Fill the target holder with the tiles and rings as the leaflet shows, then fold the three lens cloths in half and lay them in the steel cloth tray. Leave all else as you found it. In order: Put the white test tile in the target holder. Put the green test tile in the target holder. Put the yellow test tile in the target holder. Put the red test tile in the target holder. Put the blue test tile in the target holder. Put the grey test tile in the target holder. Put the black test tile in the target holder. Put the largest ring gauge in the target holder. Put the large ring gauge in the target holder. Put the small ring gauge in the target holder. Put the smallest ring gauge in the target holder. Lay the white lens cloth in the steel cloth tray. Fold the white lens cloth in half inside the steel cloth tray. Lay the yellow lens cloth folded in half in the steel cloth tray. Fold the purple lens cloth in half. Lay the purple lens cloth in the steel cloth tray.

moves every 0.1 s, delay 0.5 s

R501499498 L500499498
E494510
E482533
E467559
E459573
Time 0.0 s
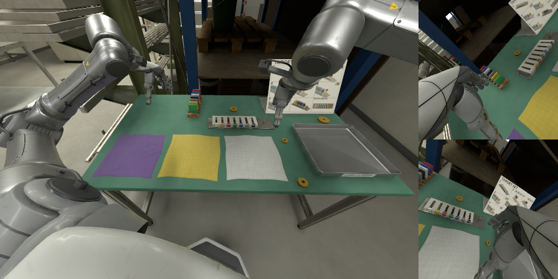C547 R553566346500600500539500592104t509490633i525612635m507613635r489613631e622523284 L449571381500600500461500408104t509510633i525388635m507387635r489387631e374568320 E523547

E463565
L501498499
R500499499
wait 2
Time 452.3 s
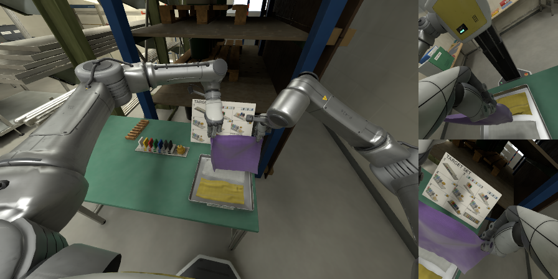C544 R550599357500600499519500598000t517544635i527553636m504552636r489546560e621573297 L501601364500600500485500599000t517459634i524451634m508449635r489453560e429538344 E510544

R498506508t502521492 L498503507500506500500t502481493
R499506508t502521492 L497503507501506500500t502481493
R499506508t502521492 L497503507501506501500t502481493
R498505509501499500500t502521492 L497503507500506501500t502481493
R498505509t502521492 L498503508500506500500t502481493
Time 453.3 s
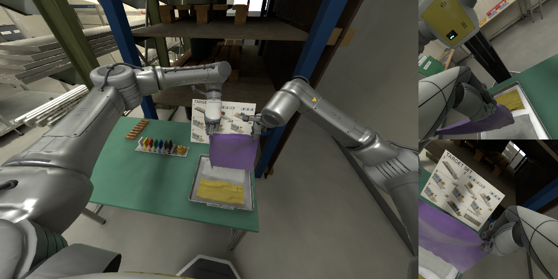C544 R549605365500600499518501598000t517544635i527553636m504552636r489546560e619575299 L499605371500600499502501600000t517459634i524451634m508449635r489453560e437541345 E510544

R499506508t502521492 L497504507501506501500t502481493e516500500
R499505508t502521492 L497502507501506500500t502481492e517497501
R498505507500499500500t502521492 L498502507500506500500t502480492e517500499
R498504507t502521492 L498502506501506500500t502480493e516500500
R499504506t502521491 L497503505501505500500t502481493e514500500
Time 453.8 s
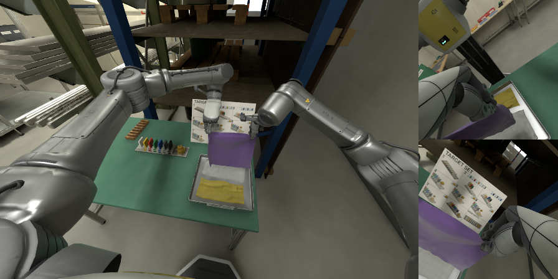C544 R548608370500600500517500599000t517544635i527553636m504552636r489546560e617576300 L498607376500600499514501599000t517459634i524451634m508449635r489453560e442543345 E510544

R499503505t502521491 L497501504501504500500t502481493e513499500
R499502503t502521492 L498501503500503500500t502481492e514499499
R499501502t502521492 L499500502500502500500t502481492e513500499
R499500501t502521492 L499499500t502481492
R499500500t502521492 L499500499501501500500t502480493
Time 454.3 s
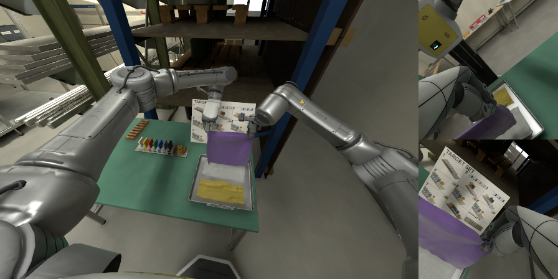C544 R548612375500600499516501599000t517544635i527553636m504552636r489546560e615578301 L497609381500600500525500597000t517459634i524450634m508449635r489453560e447542345 E510544

Rt502521492 Lt502480493
Rt502521492 Lt502480493
Rt502521492 Lt502481492
Rt502521491 Lt502481492
Rt502521491 Lt502481492
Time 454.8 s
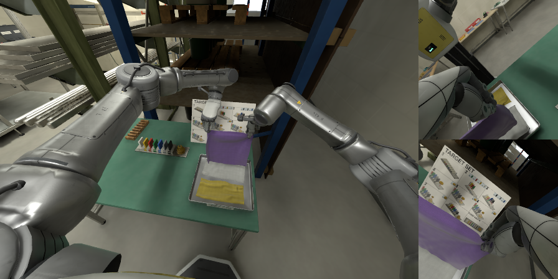C544 R548613377500600500516500599000t517544635i527553636m504552636r489546560e614578301 L497610382500600500529500596000t517459634i524451634m508449635r489453560e450540345 E510544

Rt502521492 Lt502481493
Rt502521492 Lt502480493
Rt502521492 Lt502480493
Rt502521492 Lt502480493
Rt502521492 Lt502481492
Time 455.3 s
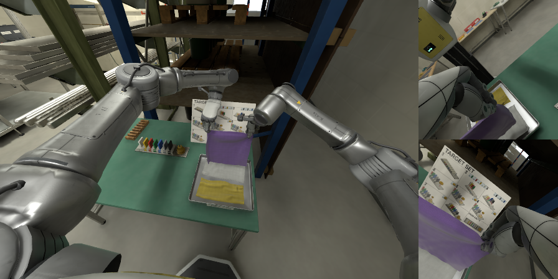C544 R548613377500600500516500599000t517544635i527553635m504552636r489546560e614578301 L497610383500600500529500596000t517459634i524450634m508449635r489453560e450540345 E510544

Rt502521492 Lt502481492
Rt502521492 Lt502481492
Rt502521491 Lt502481492
Rt502521491 Lt502481493
Rt502521492 Lt502480493
Rt502521492 Lt502480493
Rt502521492 Lt502480493
Rt502521492 Lt502481492
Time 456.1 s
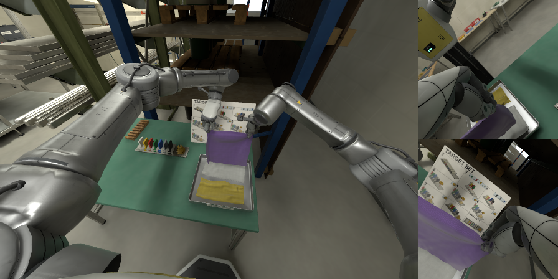C544 R548613377500600500516500599000t517544635i527553636m504552636r489546560e614578301 L497610383500600500529500596000t517459634i524450634m508449635r489453560e450540345 E510544

Rt502521492 Lt502481492
Rt502521492 Lt502481492
Rt502521492 Lt502481492
Rt502521491 Lt502481493
Rt502521491 Lt502480493
Rt502521492 Lt502480493
R499503499t502521492e498508500 L499502498t502480493e507507500
R499507499t502521492e498513500 L499507498t502481492e507512500
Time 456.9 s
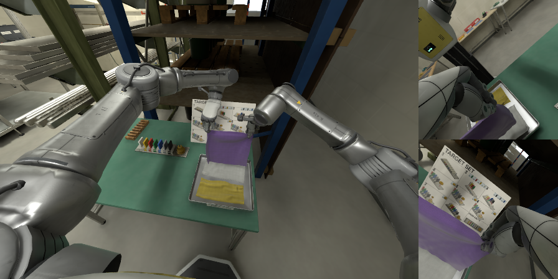C544 R548613377500600500516500599000t517544635i527553636m504552636r489546560e614578301 L497610383500600500529500596000t517459634i524450634m508449635r489453560e450540345 E510544

R499508499t502521492e499512500 L499508499t502481492e506513500
R500504499t502521492 L499504499t502481492
Rt502521492 Lt502481492
Rt502521492 Lt502480493
Rt502521491 Lt502480493
R499499499t502521491 Lt502480493
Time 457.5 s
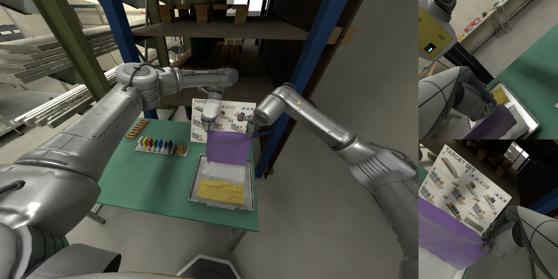C544 R548613377500600500516500599000t517544635i527553636m504552636r489546560e613579301 L497610383500600500529500596000t517459634i524450634m508449635r489453560e450541345 E510544

Rt502521492 Lt502481492
Rt502521492 Lt502481492
Rt502521492 Lt502481492
Rt502521492 Lt502481493
Rt502521492 Lt502480493
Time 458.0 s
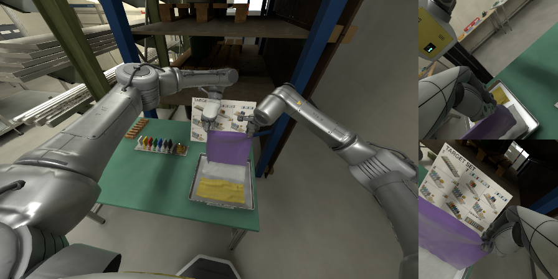C544 R548613377500600500516500599000t517544635i527553635m504552636r489546560e613579301 L497610383500600500529499596000t517459634i524450634m508449635r489453560e450540345 E510544

Rt502521492 Lt502480493
R499499500t502521492 L498499500t502480493
R499499502t502521491 L498499501t502481492
R499499503t502521491 L498499502t502481492
R498499504501499500500t502521492 L498499503t502481492
R498499505t502521492 L498499504t502481492
R498499505500500500500t502521492 L497499505t502481493
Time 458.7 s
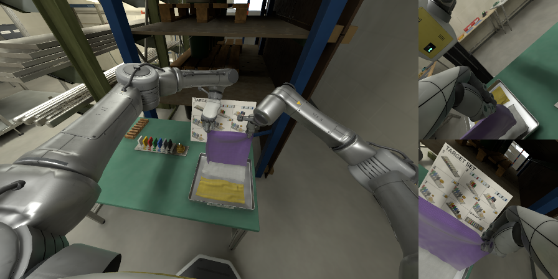C544 R548613377500600500516500599000t517544635i527553636m504552636r489546560e613579301 L497610383500600500529500596000t517459634i524450634m508449635r489453560e450540345 E510544

R498499505t502521492 L498499505t502480493
R498499506t502521492 L498499505500500501500t502480493
R499499506t502521492 L497499504t502480493
R498499505t502521492 L498499504500500500500t502481492
R498499504t502521491 L498499503t502481492
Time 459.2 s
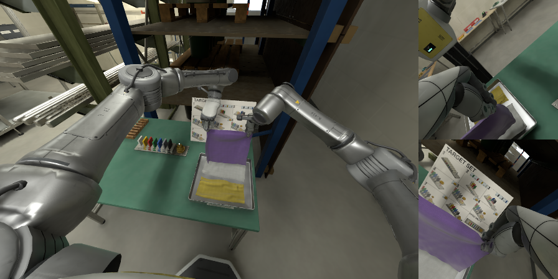C544 R547613380500600500515500599000t517544635i527553636m504552636r489546560e612579302 L496610385500600500529500596000t517459634i524450634m508449635r489453560e452542345 E510544

R498499503t502521491 L497499502t502481492
R499498502t502521492 L498499502t502481492
R499498501t502521492 L499499501t502480493
R499499501t502521492 Lt502480493
Rt502521492 L498499498t502480493
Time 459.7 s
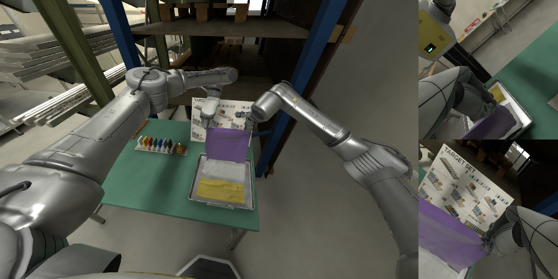C544 R546613383500600500515500599000t517544635i527553636m504552636r489546560e610578304 L495610389500600500529500596000t517459634i524450634m508449635r489453560e457543344 E510544

Rt502521492 L498499498t502481492
Rt502521492 Lt502481492
Rt502521492 Lt502481492
Rt502521491 Lt502481492
Rt502521491 Lt502480493
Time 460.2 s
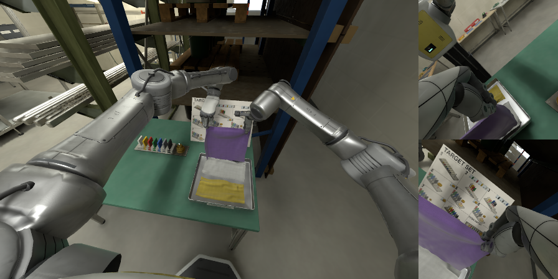C544 R546613385500600500515500599000t517544635i527553636m504552636r489546560e609578305 L495610390500600500529500596000t517459634i524450634m508449635r489453560e458544344 E510544

Rt502521492 Lt502480493
Rt502521492 L498499497t502480493
Rt502521492 Lt502481492
Rt502521492 Lt502481492
Rt502521492 Lt502481492
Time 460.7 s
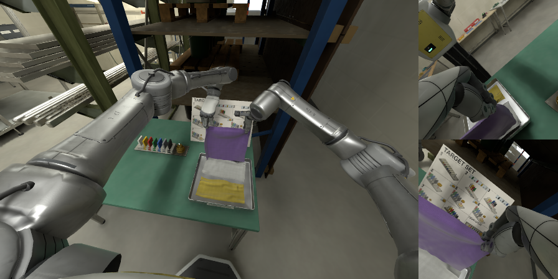C544 R546613385500600500515500599000t517544635i527553635m504552636r489546560e609578305 L495610390500600500529500596000t517459634i524450634m508449635r489453560e458544344 E510544

Rt502521492 Lt502480493
Rt502521492 Lt502480493
Rt502521491 Lt502480493
Rt502521491 Lt502481492
Rt502521492 Lt502481492
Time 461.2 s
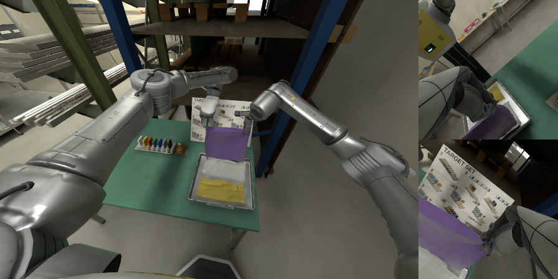C544 R546613385500600500515500599000t517544635i527553636m504552636r489546560e609578305 L495610390500600500529500596000t517459634i524450634m508449635r489453560e458544344 E510544

R500501498t502521492 L499501497t502481492
R500503497t502521492 L499503495t502481492
R500505495t502521492 L499505493t502480493
R500506492t502521492 L498507491t502480493
R500507489t502521492 L498507488t502480493
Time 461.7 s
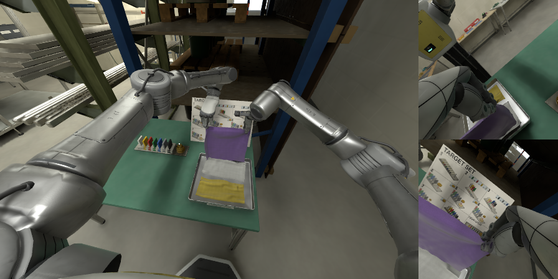C544 R546613385500600500515500599000t517544635i527553635m504552636r489546560e609578305 L495610390500600500529500596000t517459634i524450634m508449635r489453560e458544344 E510544

R500506487t502521492 L499505486t502481492
R499505486t502521491e503509494 L499504485t502481492e494499500
R499505485t502521491 L499505485t502481492
R500506486t502521492 L499505485t502481493
R500506487t502521492 L499506486t502480493
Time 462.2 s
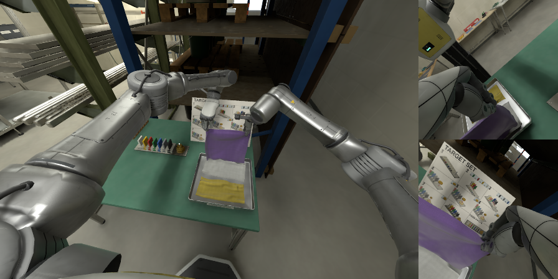C544 R546617382500600500516500599000t517544635i527553636m504552636r489546560e611580303 L495614387500600500529500596000t517459634i524450634m508449635r489453560e454545344 E510544

R500507487t502521492 L499506487t502480493
R500507487t502521492 L499507487t502480493
R499508487t502521492 L499508487t502481492
R498508488t502521492 L498508487t502481492
R498509489t502521492 L497509488t502481492
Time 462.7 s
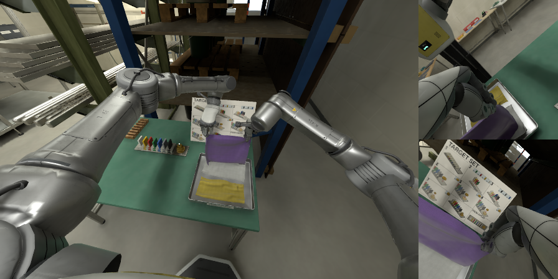C544 R546620375500600500515500599000t517544635i527553636m504552636r489546560e613583299 L495617380500600500529500596000t517459634i524450634m508449635r489453560e447544345 E510544

R498509489t502521491 L497509489t502481492
R498509489t502521491 L498509489t502480493e500504501
R498509489t502521492 L498509489t502480493
R498510489t502521492 L498509488t502480493
R498510489t502521492 L497509488t502481492
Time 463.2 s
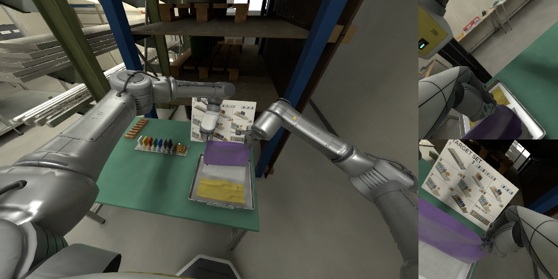C544 R546625369500600500515500599000t517544635i527553636m504552636r489546560e616586296 L495622374500600500529500596000t517459634i524450634m508449635r489453560e443545345 E510544

R498509489t502521492e500510494 L497509489t502481492
R498509489t502521492 L497510489t502481492
R498510489t502521492 L498510489t502481492
R498510489t502521492 L498509489t502480493
R499509489t502521491 L498509489t502480493
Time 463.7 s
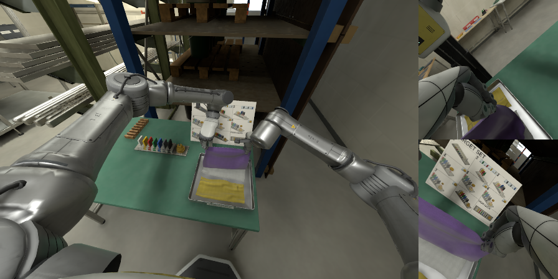C544 R545631364500600500515500599000t517544635i527553636m504552636r489546560e617589294 L494627369500600500529500596000t517459634i524450634m508449635r489453560e439547345 E510544

R498509489t502521491 L498509489t502480493
R498509489t502521492 L497509488t502481492e500503500
R498510489t502521492 L497509489t502481492e500503500
R498510489t502521492 L498509489t502481492
R498509489t502521492 L498509489t502480493
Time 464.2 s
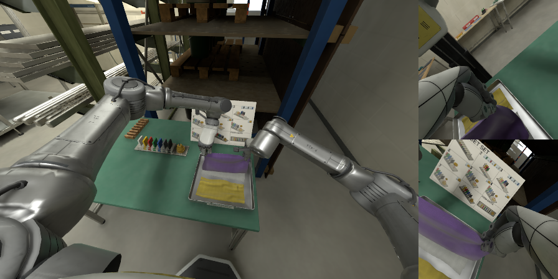C544 R545636358500600500515500599000t517544635i527553636m504552636r489546560e617593290 L493633363500600500529500596000t517459634i524450634m508449635r489453560e436549345 E510544

R498509489t502521492 L497509489t502480493
R498510489t502521492 L497510489t502480493
R498509489t502521492 L498510489t502481492
R498509490t502521491 L498510490t502481492
R499511493t502521491 L498511494t502481492
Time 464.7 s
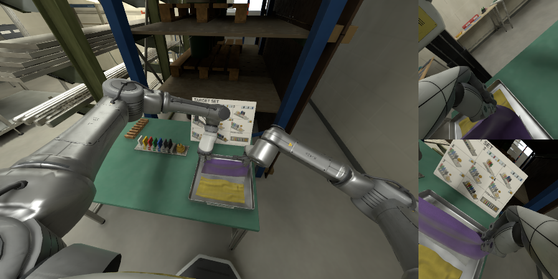C544 R544641354500600500515500599000t517544635i527553636m504552636r489546560e618596288 L492638358500600500529500596000t517459634i524450634m508449635r489453560e435550345 E510544

R499512497t502521492 L499511498t502481492
R500512502t502521492e497508496 L500511503t502480493
R501511506t502521492 L500510507t502480493
R501509506t502521492 L501509507t502480493
R500507504t502521492 L501507505t502481492
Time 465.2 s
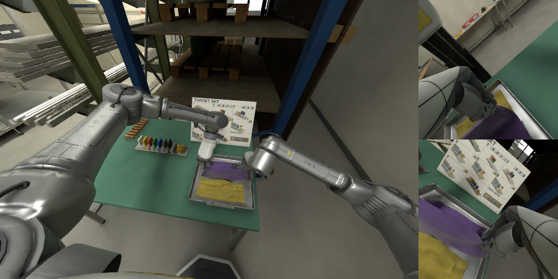C544 R543647349500600500516500599000t517544635i527553635m504552636r489546560e618599285 L491644354500600500529500596000t517459634i524450634m508449635r489453560e433555345 E510544

R500505502t502521492 L500505503t502481492
R500502501t502521492 L499502501t502481492
R500500500t502521491 Lt502480493
Rt502521491 Lt502480493
Rt502521492 Lt502480493
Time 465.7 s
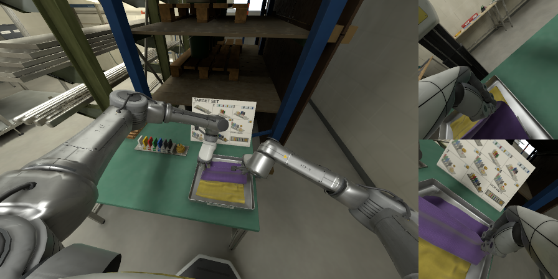C544 R543653351500600500515500599000t517544635i527553636m504552636r489546560e617602284 L492650356500600499529501596000t517459634i524450634m508449635r489453560e436559344 E510544

Rt502521492 Lt502481492
Rt502521492 Lt502481492
Rt502521492 Lt502481492
Rt502521492 L500500500t502481492
Rt502521492 L500500501t502480493
Rt502521492 Lt502480493
Rt502521491 Lt502480493
Rt502521491 Lt502481492
Rt502521492 Lt502481492
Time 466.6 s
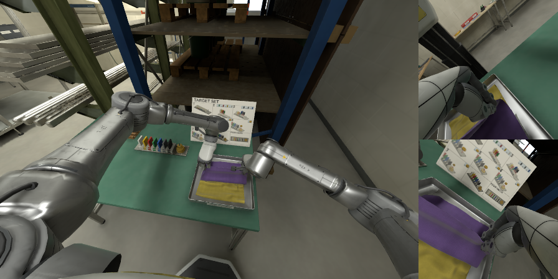C544 R543654352500600500515500599000t517544635i527553636m504552636r489546560e617602284 L492651357500600500529500596000t517459634i524450634m508449635r489453560e436560345 E510544

R499498499t502521492 L499498498t502481492
R499497498t502521492 L499497498t502480493
R499495497t502521492 L499495497t502480493
R499493497t502521492 L499493496t502480493e502495501
R499490496t502521492 L499491495t502481492
R499489495t502521492 L498489495t502481492
R499489495t502521491 L498488495t502481492
R499489495t502521491 L499489495t502481492
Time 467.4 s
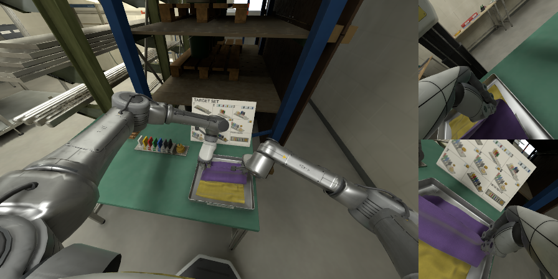C544 R543654351500600500515500599000t517544635i527553636m504552636r489546560e617602284 L492650357500600500529500596000t517459634i524450634m508449635r489453560e436559345 E510544

R499488495t502521492 L499490494t502480493
R499489495t502521492 L498490494t502480493
R498489494t502521492 L498490494t502480493
R498489493t502521492 L498490493t502481492
R499490493t502521492 L498491492t502481492
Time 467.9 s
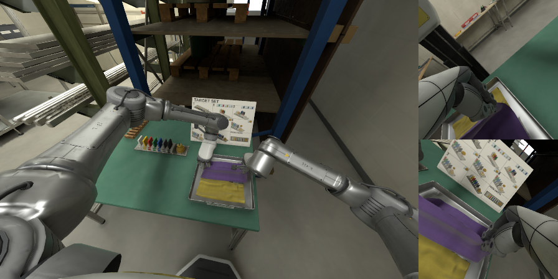C544 R543648349500600500515500599000t517544635i527553636m504552636r489546560e618600285 L492645355500600500529500596000t517459634i524450634m508449635r489453560e434555345 E510544

R499491492t502521492 L499491492t502481492
R499491491t502521492e500501499 L499491492t502480493e499493500
R499491491t502521491 L498491491t502480493
R499494489t502521491 L498493490t502480493
R499496489t502521491 L499494490t502481492
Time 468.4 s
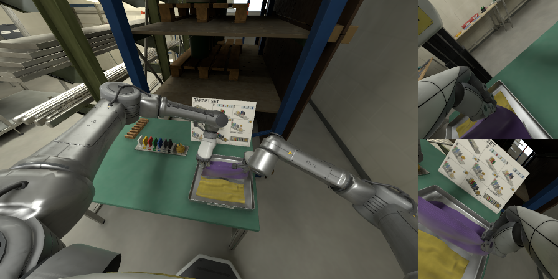C544 R542643347500600500515500599000t517544635i527553636m504552636r489546560e619598286 L491641353500600500529500596000t517459634i524450634m508449635r489453560e432552345 E510544

R500498488t502521492 L500496490t502481492
R501499488t502521492 L501497489t502481492
R501499488t502521492 L501499489t502481492
R500499489t502521492 L500499490t502480493
R500499491t502521492 L500499491t502480493
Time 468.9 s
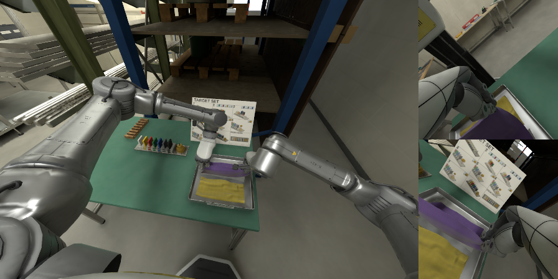C544 R542639342500600500515500599000t517544635i527553635m504552636r489546560e620597285 L491636348500600500529500596000t517459634i524450634m508449635r489453560e429548345 E510544

R500499493t502521492 L500499493t502480493
R500499495t502521492 L500500495t502481492
R499499496t502521492 L500500496t502481492
Rt502521491 Lt502481492
Rt502521491 Lt502480493
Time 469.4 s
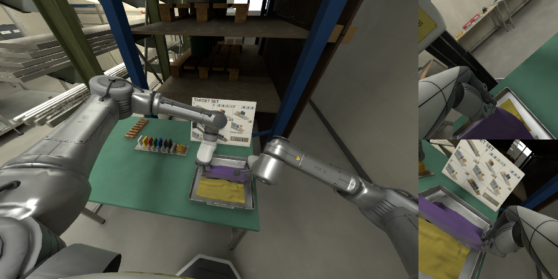C544 R542639337500600500516500599000t517544635i527553636m504552636r489546560e621598283 L491636343500600500529500596000t517459634i524450634m508449635r489453560e428548344 E510544

Rt502521492 Lt502480493
Rt502521492 Lt502480493
Rt502521492 Lt502481492
Rt502521492 Lt502481492
Rt502521492 Lt502481492
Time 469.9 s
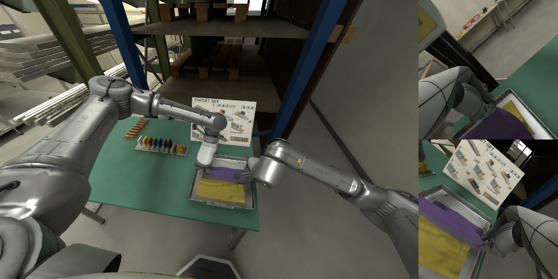C544 R543639335500600500515500599000t517544635i527553636m504552636r489546560e622598283 L491636341500600500529500596000t517459634i524450634m508449635r489453560e428548344 E510544

Rt502521492 Lt502481492
Rt502521492 Lt502480493
Rt502521491 Lt502480493
Rt502521491 Lt502480493
Rt502521491 Lt502481492
Rt502521492 Lt502481492
Rt502521492 Lt502481492
Rt502521492 Lt502480492
Rt502521492 Lt502480493
Rt502521492 Lt502480493
Rt502521492 Lt502480493
Rt502521492 Lt502481492
Rt502521492 Lt502481492
Rt502521491 Lt502481492
Rt502521491 Lt502481492
Rt502521492 Lt502480493
Rt502521492 Lt502480493
Rt502521492 Lt502480493
Rt502521492 Lt502481492
Rt502521492 Lt502481492
Rt502521492 Lt502481492
Rt502521492 Lt502480492
Rt502521491 Lt502480493
Rt502521491 Lt502480493
Rt502521491 Lt502480493
Rt502521492 Lt502481492
R500500499t502521492 Lt502481492
R500502500t502521492 L499501498t502481492
R500505502t502521492 L499504498t502481492
R500507503t502521492 L500507498t502480493
R500508503t502521492 L500508497t502480493e503503501
R501509504t502521492 L499509496t502480493
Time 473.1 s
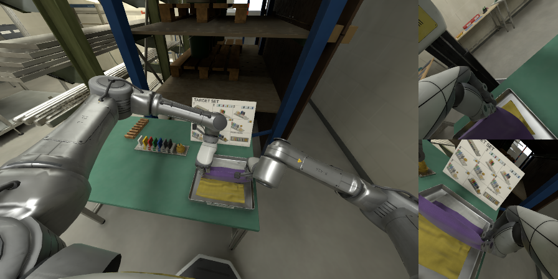C544 R543639335500600500515500599000t517544635i527553635m504552636r489546560e622598283 L491636341500600500529500596000t517459634i524450634m508449635r489453560e428548344 E510544

R501510505t502521492 L499510497t502481492
R501510505t502521492 L500510499t502481492
R500510505t502521491 L500510502t502481492
R500509506t502521491e497506496 L500509504t502480493
R501509507t502521491e497505496 L500509506501500499500t502480493
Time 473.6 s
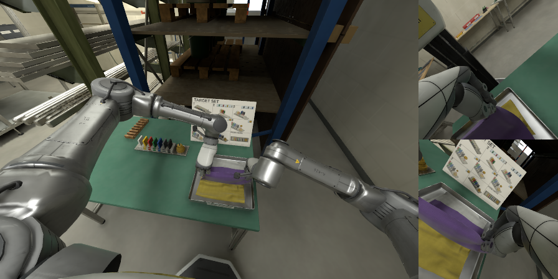C544 R543642337500600500515500599000t517544635i527553636m504552636r489546560e621599282 L492639340500600500529500596000t517459634i524450634m508449635r489453560e429549345 E510544

R501509507t502521492 L501509506t502480493
R501509506t502521492 L500510506t502481492
R501508506t502521492 L500509506t502481492
R501507507t502521492 L501508507t502481492
R500507507t502521492 L501508507t502481492
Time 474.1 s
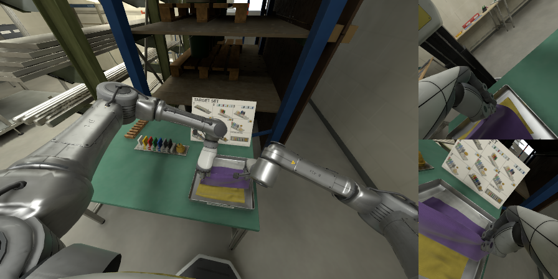C544 R543648340500600500515500599000t517544635i527553635m504552636r489546560e620602281 L492645342500600500529500596000t517459634i524450634m508449635r489453560e430554345 E510544

R501507506t502521492 L501508507t502480493
R501507506t502521492 L500508508t502480493
R501506506t502521492 L501508508t502480493
R501506506t502521492 L501508508t502481492
R501507506t502521491 L501508507t502481492
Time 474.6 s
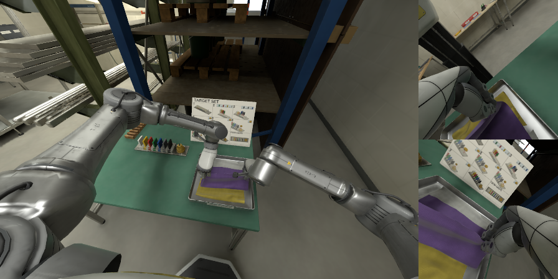C544 R544653344500600500515500599000t517544635i527553636m504552636r489546560e619603281 L493650346501600500529500596000t517459634i524450634m508449635r489453560e433558344 E510544

R501507506t502521491 L501508507t502481492
R500506506t502521491 L501507508t502480492
R500506507t502521492 L501507508t502480493
R500506507t502521492 L500507508t502480493e511506500
R501505506t502521492 L501507508t502480493e513506500
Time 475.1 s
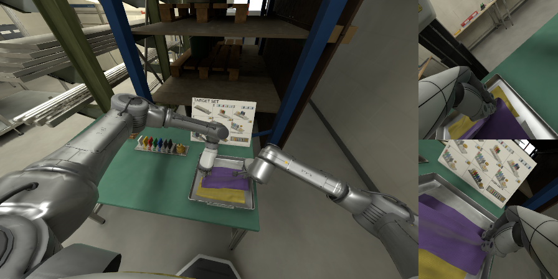C544 R545658348500600500515500599000t517544635i527553636m504552636r489546560e618604281 L493655351501600500529500596000t517459634i524450634m508449635r489453560e436562344 E510544

R501505506t502521492 L501507509t502481492
R501505506t502521492 L500507508t502481492
R500505506t502521492 L501507508t502481492
R501505507t502521492 L501507509t502481492
R501505508t502521492 L501507509t502480493
